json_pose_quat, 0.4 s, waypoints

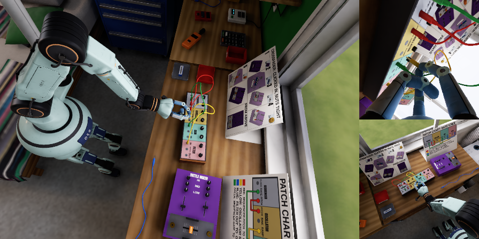R 577 119 997, 94 6 -34, 34 2 94, 12, tips 0 26 97, 7 4 146, -7 4 146. Base. Camera 555 -274 1759, -1 43 -90, 98 17 6
{"arm": {"position": [0.577, 0.119, 0.997], "rotation": [0.393, 0.561, 0.596, 0.418], "gripper": 0.012, "thumb": [0.000, 0.026, 0.097], "index": [0.007, 0.004, 0.146], "middle": [-0.007, 0.004, 0.146]}, "base": [0.000, 0.000, 0.000]}

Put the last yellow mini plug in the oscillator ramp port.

{"arm": {"position": [0.576, 0.119, 0.985], "rotation": [0.393, 0.561, 0.597, 0.418], "gripper": 0.000, "thumb": [0.000, 0.026, 0.098], "index": [-0.002, 0.003, 0.142], "middle": [0.001, 0.003, 0.142]}}
